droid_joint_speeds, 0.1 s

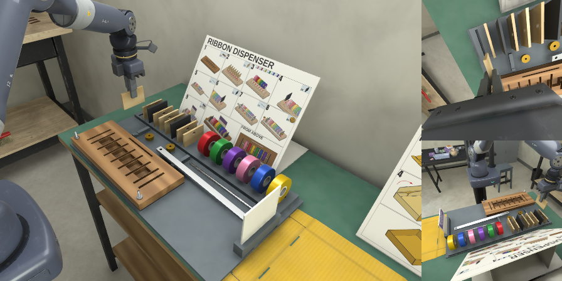R joints -28 55 58 0 67 28, 573 271 123, 1 -1 -100, 0 -100 1, 6. Torso joints 539. Base. Camera 121 -549 637, 55 56 -61, 72 -70 1

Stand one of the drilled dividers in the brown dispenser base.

[-0.12, -0.51, 0.95, 0.00, -0.44, 0.12, 1.00, 0.000, 0.000, 0.000, 0.00]
